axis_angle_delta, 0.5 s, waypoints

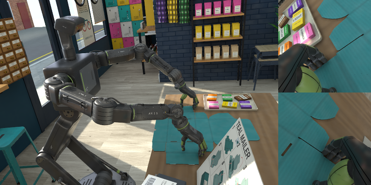R 647 -211 841, -17 -1 -99, 98 4 -17, 59, tips 15 11 124, 21 86 126, 4 83 126, -12 83 122, -28 85 109. L 625 215 841, -16 1 -99, -99 -5 16, 57, tips 15 -11 124, 21 -84 125, 4 -83 125, -13 -83 122, -27 -85 109. Base. Camera 662 -1068 1523, -24 89 -40, 97 21 -12

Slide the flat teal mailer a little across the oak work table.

right position: -3.5 1.6 -0.4; rotation: 0.04 0.34 -0.94 2.0; gripper: 5.7; thumb: 0.0 0.0 0.0; index: 0.0 -0.5 0.0; middle: 0.0 0.0 0.0; ring: 0.0 0.0 0.0
left position: -1.7 1.6 -0.2; rotation: 0.08 0.25 -0.97 2.4; gripper: 5.6; thumb: 0.0 0.0 0.0; index: 0.0 0.4 0.0; middle: 0.0 0.0 0.0; ring: 0.0 0.1 0.0; little: 0.0 0.0 0.0
base: 0.0 0.0 0.0
